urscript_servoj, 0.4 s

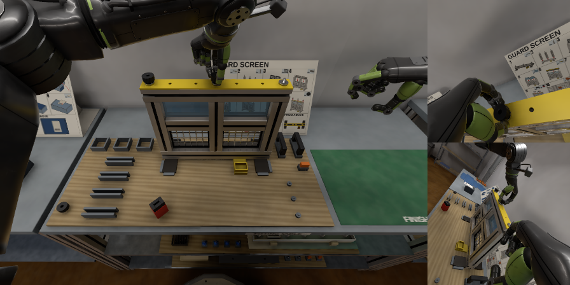R joints 78 75 -61 86 135 -76 -59, 463 -341 343, 12 32 -94, 32 88 35, 25, tips 16 19 106, 17 75 108, 6 44 74, -10 40 66, -22 39 59. L joints 110 7 -94 76 72 -91 86, 569 -9 354, 0 1 -100, -95 -32 0, 25, tips 16 -27 124, 23 -68 125, 6 -66 125, -10 -41 57, -22 -42 51. Torso joints 460. Base. Head 0 49. Camera 101 -3 626, 66 0 -75, 0 -100 0
servoj([1.3684, 1.3153, -1.0713, 1.4951, 2.3475, -1.3339, -1.0352]) # right
rq_move(189) # right
set_thumb([0.016, 0.019, 0.106]) # right
set_index([0.017, 0.075, 0.108]) # right
set_middle([0.006, 0.044, 0.074]) # right
set_ring([-0.010, 0.040, 0.066]) # right
set_little([-0.022, 0.039, 0.059]) # right
servoj([1.9184, 0.1254, -1.6373, 1.3236, 1.2599, -1.5935, 1.4935]) # left
rq_move(188) # left
set_thumb([0.016, -0.027, 0.124]) # left
set_index([0.023, -0.068, 0.125]) # left
set_middle([0.006, -0.066, 0.125]) # left
set_ring([-0.010, -0.041, 0.057]) # left
set_little([-0.022, -0.042, 0.051]) # left
set_torso([0.460])
set_base([0.000, 0.000, 0.0000])
set_head([-0.0005, 0.8492])

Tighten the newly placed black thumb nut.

servoj([1.3694, 1.3149, -1.0707, 1.4905, 2.3482, -1.3381, -1.0369]) # right
set_thumb([0.016, 0.019, 0.107]) # right
set_middle([0.006, 0.044, 0.073]) # right
set_ring([-0.010, 0.040, 0.065]) # right
set_little([-0.021, 0.039, 0.059]) # right
servoj([1.8215, 0.3313, -1.5074, 1.4067, 1.4168, -1.2182, 0.6356]) # left
rq_move(227) # left
set_thumb([0.016, -0.038, 0.121]) # left
set_index([0.023, -0.064, 0.124]) # left
set_middle([0.006, -0.064, 0.123]) # left
set_ring([-0.010, -0.043, 0.056]) # left
set_little([-0.021, -0.041, 0.052]) # left
set_base([0.000, 0.000, 0.0001])
